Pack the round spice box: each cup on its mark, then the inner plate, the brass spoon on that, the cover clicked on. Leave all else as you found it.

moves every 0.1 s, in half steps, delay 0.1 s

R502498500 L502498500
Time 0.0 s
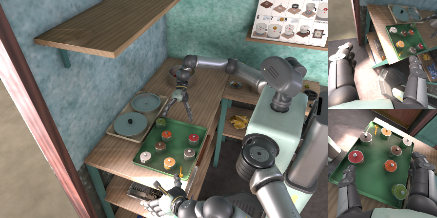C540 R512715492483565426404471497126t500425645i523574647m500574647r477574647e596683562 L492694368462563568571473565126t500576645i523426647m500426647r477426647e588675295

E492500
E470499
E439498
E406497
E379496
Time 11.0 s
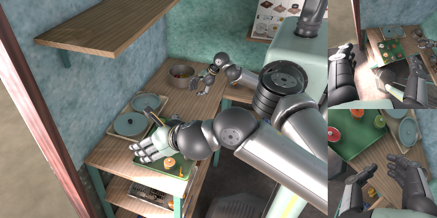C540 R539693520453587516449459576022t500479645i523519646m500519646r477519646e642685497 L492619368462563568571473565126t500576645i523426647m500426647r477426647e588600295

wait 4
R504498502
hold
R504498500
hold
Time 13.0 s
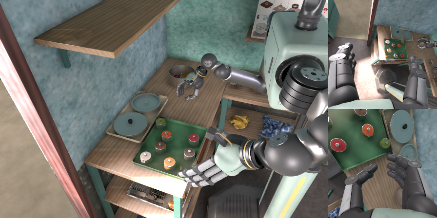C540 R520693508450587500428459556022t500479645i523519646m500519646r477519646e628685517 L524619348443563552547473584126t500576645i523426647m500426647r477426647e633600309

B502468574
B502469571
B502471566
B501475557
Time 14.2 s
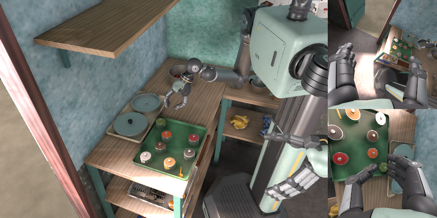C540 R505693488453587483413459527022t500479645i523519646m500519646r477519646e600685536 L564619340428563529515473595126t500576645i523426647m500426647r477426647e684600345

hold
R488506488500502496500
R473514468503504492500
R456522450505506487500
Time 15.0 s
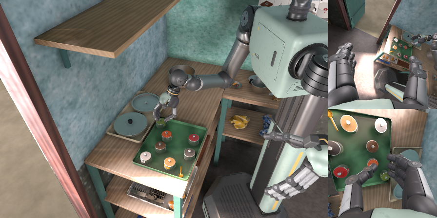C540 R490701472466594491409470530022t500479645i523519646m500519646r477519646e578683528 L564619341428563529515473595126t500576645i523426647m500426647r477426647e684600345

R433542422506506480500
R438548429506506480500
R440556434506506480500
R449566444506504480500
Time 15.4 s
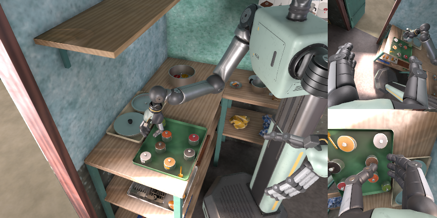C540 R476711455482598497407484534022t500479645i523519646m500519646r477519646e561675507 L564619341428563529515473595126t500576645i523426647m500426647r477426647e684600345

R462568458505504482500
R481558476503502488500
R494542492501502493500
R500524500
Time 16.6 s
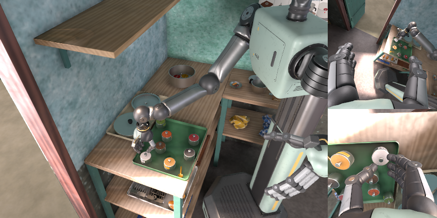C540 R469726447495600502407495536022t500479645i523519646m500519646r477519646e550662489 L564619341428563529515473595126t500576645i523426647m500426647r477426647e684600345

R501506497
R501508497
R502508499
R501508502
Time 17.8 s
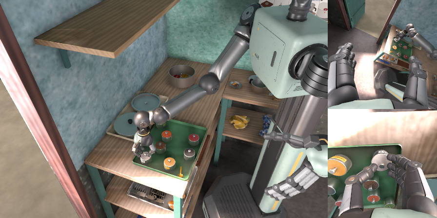C540 R469733446495600502407495536022t500479645i523519646m500519646r477519646e550661487 L564619341428563529515473595126t500576645i523426647m500426647r477426647e684600345

R501510502e495498502
R502508504
R503508501
R501498502
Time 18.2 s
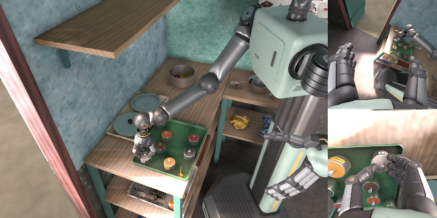C540 R469735446495600502407495536021t500480645i523519646m500519646r477519646e550661488 L564619341428563529515473595126t500576645i523426647m500426647r477426647e684600345

hold
R501498502
hold
hold
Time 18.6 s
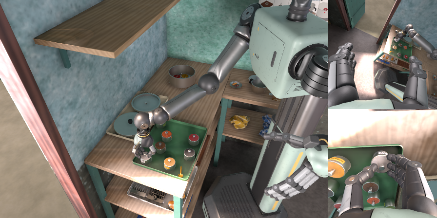C540 R469735446495600502407495536021t500480645i523519646m500519646r477519646e550661488 L564619341428563529515473595126t500576645i523426647m500426647r477426647e684600345

hold
hold
R503498503t500502500i500499500m500499500r500499500
R503496503t500505500i500496500m500496500r500496500
R503498503500498500500
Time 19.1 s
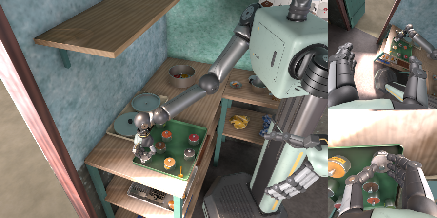C540 R469735446495600502407495536020t500480645i523519646m500519646r477519646e550662488 L564619341428563529515473595126t500576645i523426647m500426647r477426647e684600345

Rt500505500i500496500m500496500r500496500
Rt500505500i500496500m500496500r500496500
Rt500505500i500496500m500496500r500496500
Rt500500499i500496500m500496500r500496500
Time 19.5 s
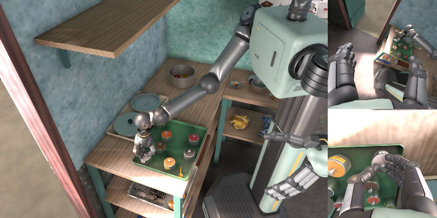C540 R469735446495600502406495535011t500485645i523514646m500514646r477514646e550662488 L564619341428563529515473595126t500576645i523426647m500426647r477426647e684600345

Rt500502499i500501500m500499500r500501500
Rt500505498i500500499m500498499r500500499
Rt500508497i500499499m500497498r500499499
hold
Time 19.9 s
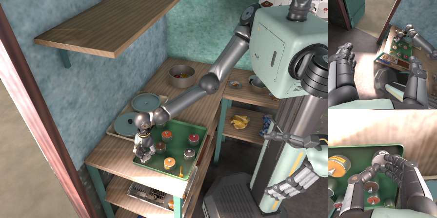C540 R469735446495600502406495535010t500486645i523513646m500514647r477513646e550662488 L564619341428563529515473595126t500576645i523426647m500426647r477426647e684600345

Rm500495499
R503490503t500505498m500494498
R503474503500502500500i500499500r500499500
R502454505498504501500m500493498
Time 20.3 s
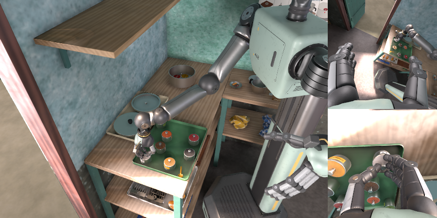C540 R469734446495600502406495535009t500489644i523511645m500515647r477511645e550662488 L564619341428563529515473595126t500576645i523426647m500426647r477426647e684600345

R504430514497510503500
R509414526498518505500
R518416551496524506500i500499500m500492497r500499500
R528432577496526506500t500504499
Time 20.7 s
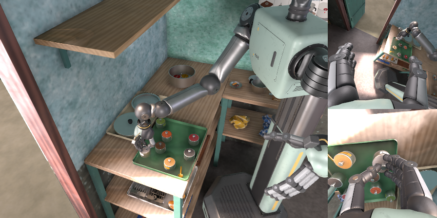C540 R471718449492600501411493544009t500489644i523510645m500515647r477510645e553668496 L564619341428563529515473595126t500576645i523426647m500426647r477426647e684600345

R534458597496526506500
R534478603499526507500
R536492606499526507500
R535496605498526505500
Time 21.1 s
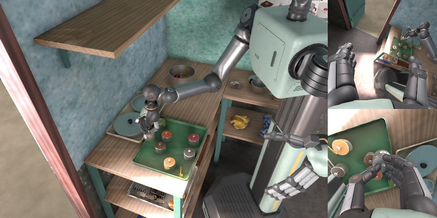C540 R476711467487599500420490559009t500488644i523510645m500515647r477510645e559675510 L564619341428563529515473595126t500576645i523426647m500426647r477426647e684600345

R535500605498526505500
R536498607498526505500
R537498608500526504500
R535498605500526504500
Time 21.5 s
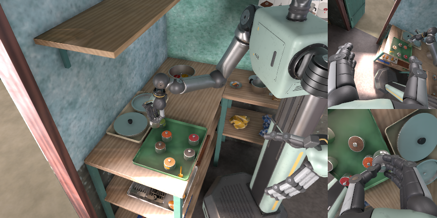C540 R484711490482598501434488574009t500488644i523510645m500515647r477510645e569680527 L564619341428563529515473595126t500576645i523426647m500426647r477426647e684600345

R533500605502526504500
R533500605502526504500
R533498605501526502500
R536498607501526502500
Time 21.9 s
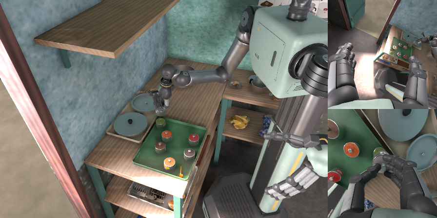C540 R491711512480598505450486585009t500488644i523510645m500515647r477510645e580681540 L564619341428563529515473595126t500576645i523426647m500426647r477426647e684600345

R535498605503526501500
R535498605503526501500
R533498605502526499500
R533500605502526499500
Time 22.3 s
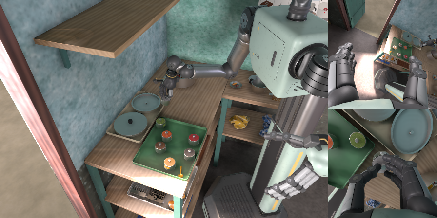C540 R498711535480598509468485593009t500488644i523510645m500515647r477510645e590681548 L564619341428563529515473595126t500576645i523426647m500426647r477426647e684600345

R533498605503524497500
R533498605503526497500
R533498605501526497500
R534500607500526496500
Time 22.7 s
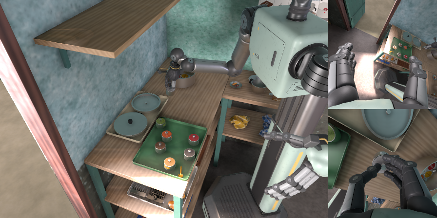C540 R506711561484598514488484598009t500488644i523510645m500515647r477510645e597680553 L564619341428563529515473595126t500576645i523426647m500426647r477426647e684600345

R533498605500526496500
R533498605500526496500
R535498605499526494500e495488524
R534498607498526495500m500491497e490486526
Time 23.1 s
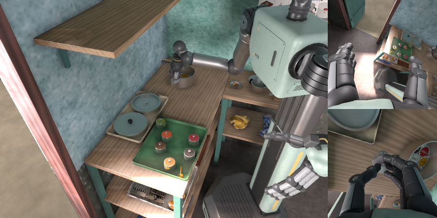C540 R513711581489598515504485599009t500488644i523510645m500515647r477510645e598679555 L564619341428563529515473595126t500576645i523426647m500426647r477426647e684600345

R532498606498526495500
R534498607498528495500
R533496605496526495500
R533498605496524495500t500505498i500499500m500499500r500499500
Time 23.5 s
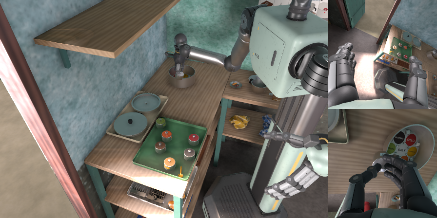C540 R520711604497599514524487596002t500490644i523510645m500510645r477510645e595676560 L564619341428563529515473595126t500576645i523426647m500426647r477426647e684600345

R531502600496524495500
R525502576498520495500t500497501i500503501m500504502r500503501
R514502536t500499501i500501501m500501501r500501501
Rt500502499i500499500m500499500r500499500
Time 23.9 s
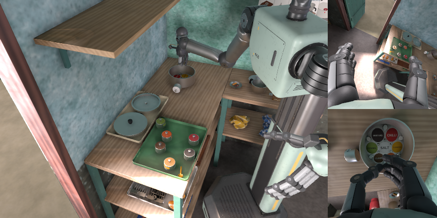C540 R526711625503600510540490591000t500492643i523510646m500510646r477510646e588672566 L564619341428563529515473595126t500576645i523426647m500426647r477426647e684600345

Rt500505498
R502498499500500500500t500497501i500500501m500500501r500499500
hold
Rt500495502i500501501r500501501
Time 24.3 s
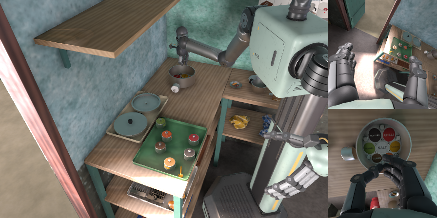C540 R527711625503599510540490591000t500493643i523509646m500510646r477509646e588672566 L564619341428563529515473595126t500576645i523426647m500426647r477426647e684600345

hold
Rt500495502i500504501m500503501r500505502
Rt500482506i500524506m500518505r500521505
Rt500461507i500562500m500541505r500561501
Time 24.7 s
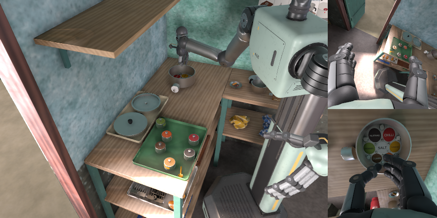C540 R527711625503599510540490591006t500488645i523512647m500511647r477512647e588672566 L564619341428563529515473595126t500576645i523426647m500426647r477426647e684600345

Rt500451503i500581485m500551501r500581486
Rt500451497i500568478m500546496r500570479
Rm500530494
Rt500479494i500518487m500516495r500516488
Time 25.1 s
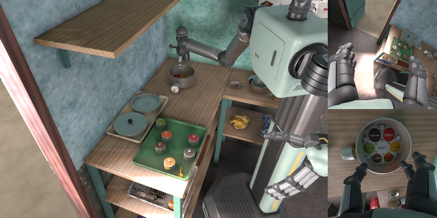C540 R527711625503599510540490591094t500446651i523585642m500558651r477585642e588672566 L564619341428563529515473595126t500576645i523426647m500426647r477426647e684600345

Ri500507494r500507494
Rt500493497
R499500494499492498500t500500498m500498499
R494502481500480496500t500505499m500493500
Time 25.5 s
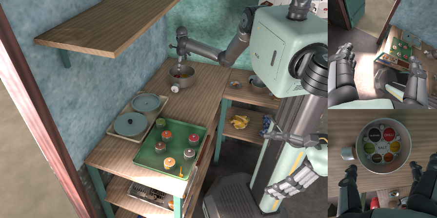C540 R527711625503599510540490591126t500426646i523602629m500574647r477600631e588672566 L564619341428563529515473595126t500576645i523426647m500426647r477426647e684600345

R488504473499470492500t500509499m500490500
R487504471500468491500t500510499m500490500
R485502472500468491500t500510500m500489500
R487504471501466488500t500508500m500489500
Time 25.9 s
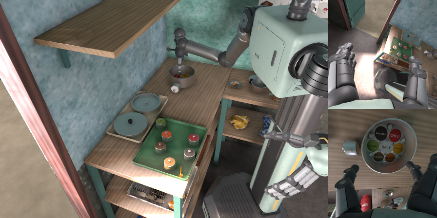C540 R524712620506599511522488597112t500434645i523603629m500564647r477602630e588673565 L564619341428563529515473595126t500576645i523426647m500426647r477426647e684600345

R487504471501468488500t500507500m500489500
R487504471501468488500t500506500m500495500
R488504473503468488500t500506500m500496500
R487506471502466486500t500499500
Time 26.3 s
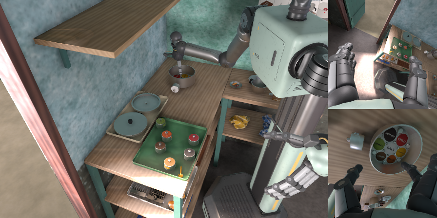C540 R521713613512598514496486599091t500443645i523603629m500552647r477602630e589673565 L564619341428563529515473595126t500576645i523426647m500426647r477426647e684600345

R487506471502468486500t500500501i500497502m500491500r500499501
R487506471504468485500t500499499i500501500m500499500r500501499
R487508471504468485500t500504499
R488510473503468483500t500505499i500502499r500501499
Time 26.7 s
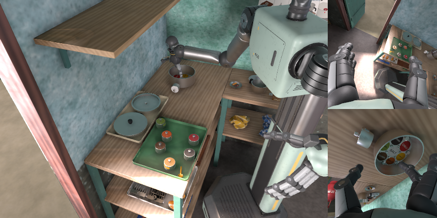C540 R518715607518596521470485594086t500443646i523601630m500547647r477602630e589673566 L564619341428563529515473595126t500576645i523426647m500426647r477426647e684600345

R488512473503466483500
R488514473506466484500
R489516474506468484500r500502498
R489518476505468482500
